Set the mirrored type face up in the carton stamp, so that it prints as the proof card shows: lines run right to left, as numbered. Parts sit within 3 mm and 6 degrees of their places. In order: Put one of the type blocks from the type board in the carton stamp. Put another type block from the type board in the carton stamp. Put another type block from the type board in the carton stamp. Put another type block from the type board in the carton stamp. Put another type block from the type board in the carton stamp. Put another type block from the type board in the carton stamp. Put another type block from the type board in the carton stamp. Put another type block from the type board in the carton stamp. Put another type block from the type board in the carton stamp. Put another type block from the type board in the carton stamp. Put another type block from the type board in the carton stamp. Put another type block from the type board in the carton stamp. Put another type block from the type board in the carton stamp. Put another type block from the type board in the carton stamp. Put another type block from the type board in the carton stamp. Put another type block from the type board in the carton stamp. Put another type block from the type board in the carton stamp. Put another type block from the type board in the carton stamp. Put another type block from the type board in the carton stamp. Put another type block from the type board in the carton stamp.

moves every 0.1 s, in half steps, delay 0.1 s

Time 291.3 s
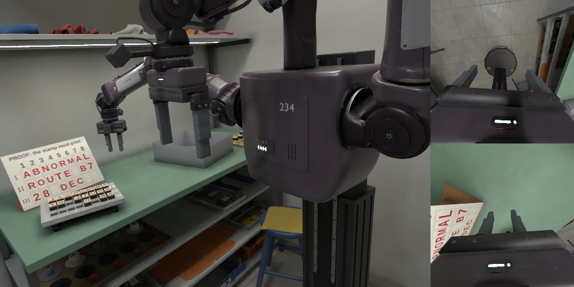C516 R385584542500600500600500494038e456498494 L485534362500600500439500580110e567458346

hold
hold
B498498494
B495495482
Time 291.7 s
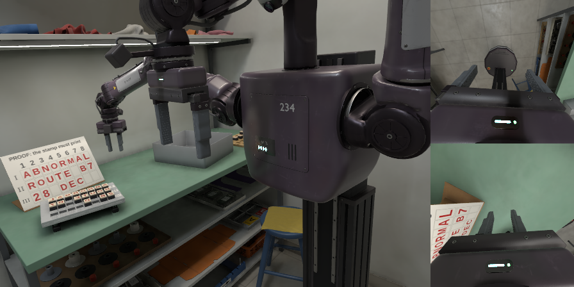C516 R385584543500600500600500493038e456498495 L485534362500600500440500580110e567458346

B491492469
B487489458
B484486448
B481484440
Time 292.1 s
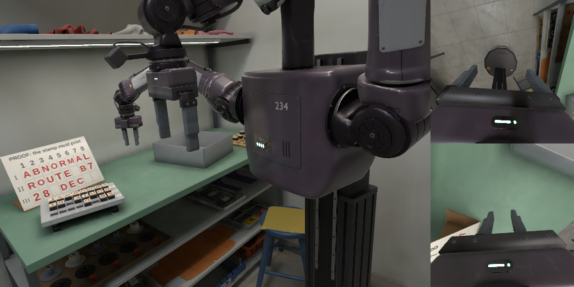C516 R404584571500600500598500480038e468498515 L480534379500600500450500587110e559458353

B479482433
R503496497500500500500 B478481429
B478481426
B477481426
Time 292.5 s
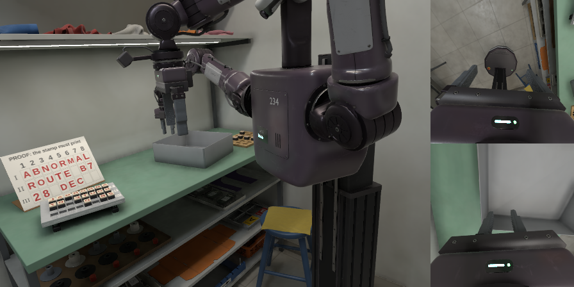C516 R444584614500600500591500460038e494498544 L476534410500600500470500596110e547458366

B477482428
B479483432
B481484437
B483485445
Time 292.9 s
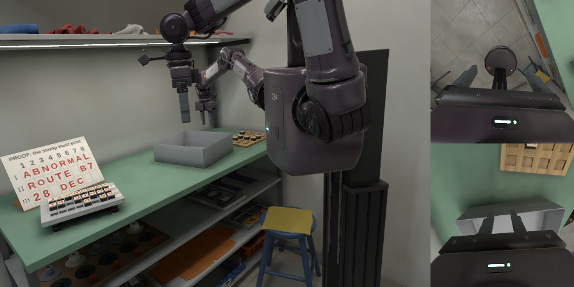C516 R491584646500600500581500441038e525498567 L479534440500600500492500600110e540458382

B486488455
B490491466
B494494478
B498497490
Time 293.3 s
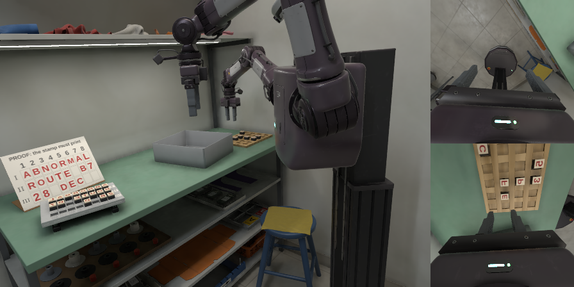C516 R519584659500600500573500432038e543498576 L483534455500600500503500600110e537458391

hold
hold
hold
hold
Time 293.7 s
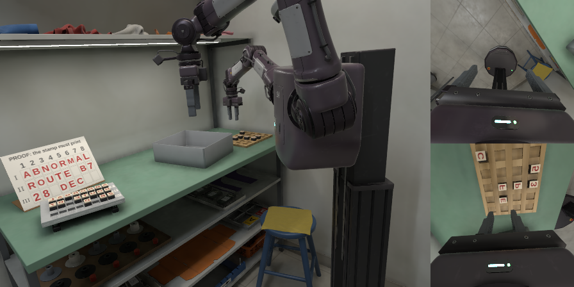C516 R518584658500600500573500432038e543498576 L482534455500600500503500600110e536458391

hold
hold
hold
hold
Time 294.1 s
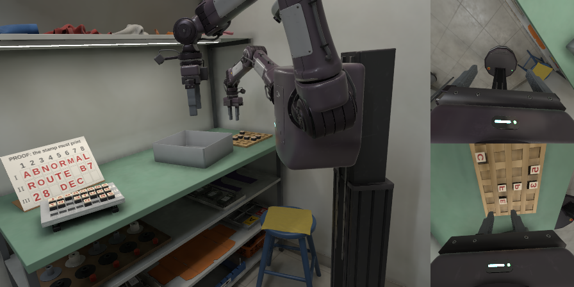C516 R519584658500600500573500432038e543498576 L483534455500600500503500600110e536458391

R502520495
R503548493
R505578494
R502592495
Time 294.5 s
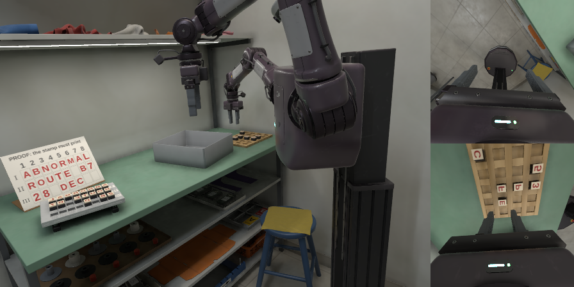C516 R519594658500600500574500432038e543502578 L483534455500600500503500600110e536458391

R502584496
R502566496
R503542497
R503524497
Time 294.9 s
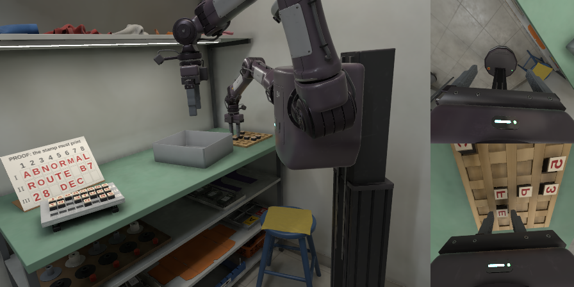C516 R519610658500600500573500432038e542511581 L483534455500600500503500600110e537458391

R502510496
hold
hold
R503496497500500500482
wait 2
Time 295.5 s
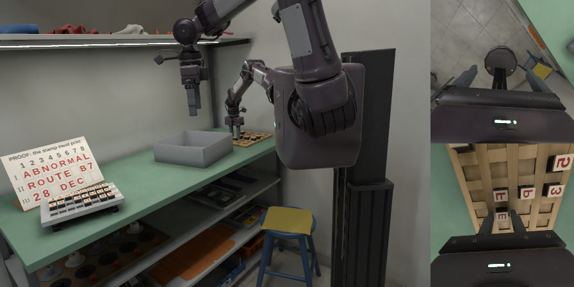C516 R519612658500600500573500432038e542513581 L483534455500600500503500600110e537458391

hold
hold
hold
R502494496
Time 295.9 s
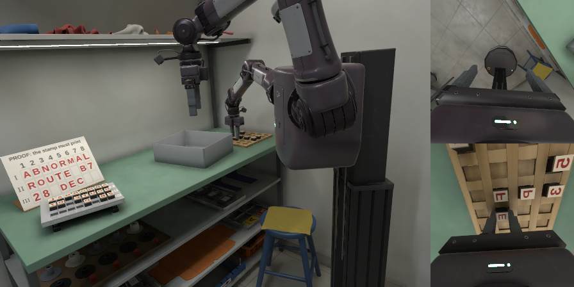C516 R519612658500600500573500432026e542512581 L483534455500600500503500600110e536458391

R502482496500500500493
R502466496500500500504
R501444494
R500426491500502500500
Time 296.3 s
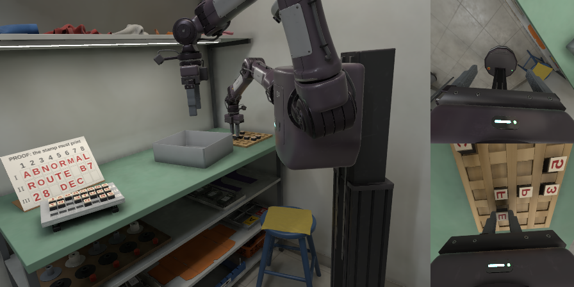C516 R519605658500600500573500432026e542508580 L483534455500600500503500600110e537458391

R494420484500506500500
R491422476500510500500
R484430464500516500500
R476440452500524500500
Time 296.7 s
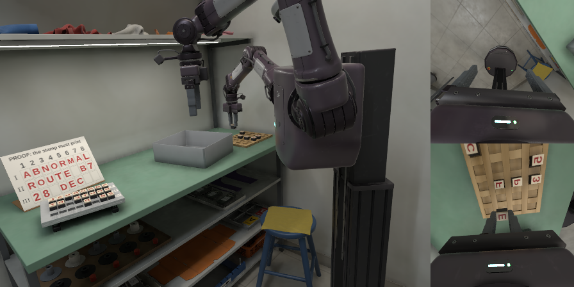C516 R516588653500600500568500426026e543495575 L483534455500600500503500600110e536458391

R469456442500528500500
R465472433498532499500e506466478
R462486430498534499500
R460496429500534500500
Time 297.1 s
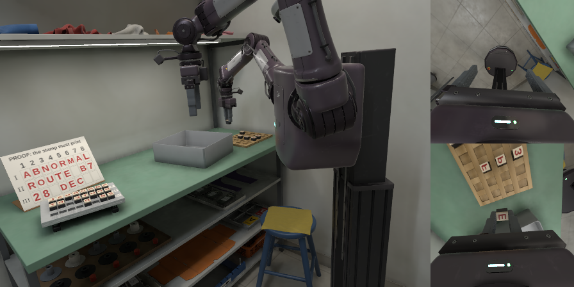C516 R508582639500600500548500412026e545485569 L483534455500600500503500600110e536458391

R463498432500532500500
R468498439500530500500
R476498456500522500500
R487498472499512502500
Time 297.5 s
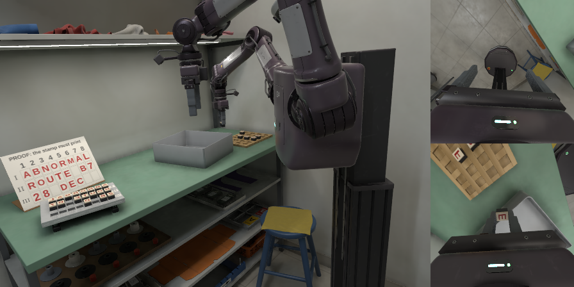C516 R500582626501600501527500404026e547481566 L483534455500600500503500600110e536458391

R496498485499506502500
hold
hold
hold
hold
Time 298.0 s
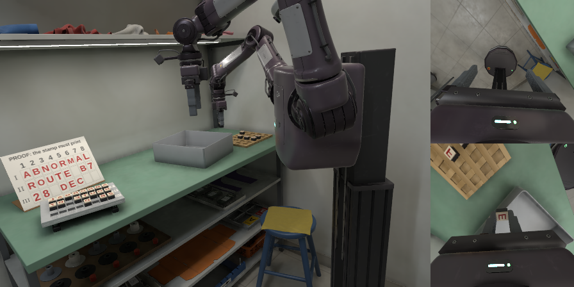C516 R500582625500600500525500403026e548481566 L483534455500600500503500600110e537458391

B502501506
B506503516
B510506528
B514508538
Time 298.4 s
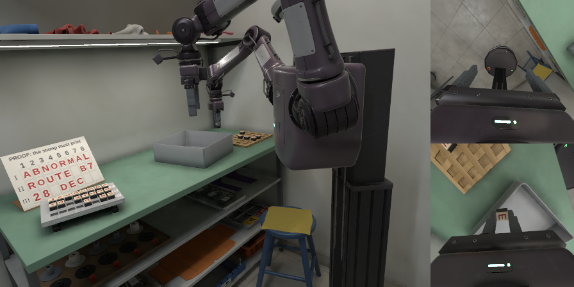C516 R490582620499600500529500404026e540481564 L481534450500600500498500600110e537458388

R498496495 B517510548
B520512556
B522514563
B524515569
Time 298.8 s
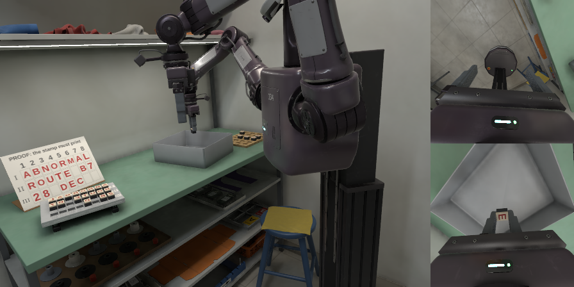C516 R454582597500600500545500411026e513481550 L474534428500600500481500598110e540458377

B525516573
B526516575
B526517576
B526517574
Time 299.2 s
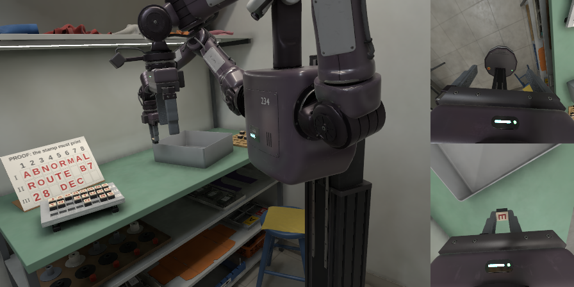C516 R412582557500600500565500424026e481481526 L471534397500600500459500591110e548458363

B525516571
B523514567
B521513561
B518511553
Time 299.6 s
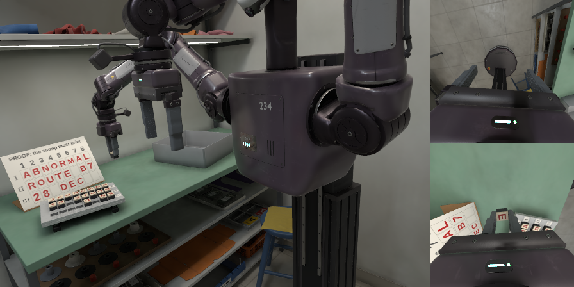C516 R384582514500600500579500439026e458481497 L475534370500600500441500581110e557458352

B515509543
B512507534
B509505523
B504502512
